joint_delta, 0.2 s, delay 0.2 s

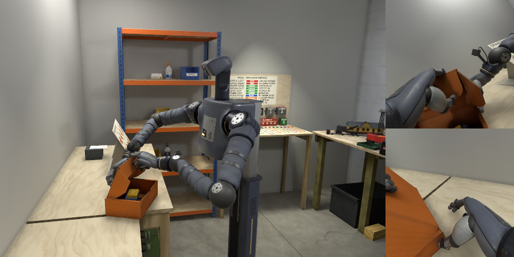R joints 59 64 -87 110 53 -19 74, 515 -162 59, -1 67 -74, 100 2 0, 81, tips 15 -1 125, 24 95 126, 7 94 125, -10 40 66, -22 39 59. L joints 44 34 -79 125 -25 -42 87, 457 -78 161, 45 -62 -64, -60 32 -73, 38, tips 17 -35 121, 27 -93 123, 7 -83 126, -10 -41 61, -22 -40 55. Torso joints 729. Base. Camera 768 1199 607, -42 -89 -20, -91 42 1

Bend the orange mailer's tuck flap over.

R502500500501501498500499t500501500i500500500m500500500r500501499l500500500 L501501501501502500499470t501493498i496529501m499519497r500500500l501500499 T499 B500500500
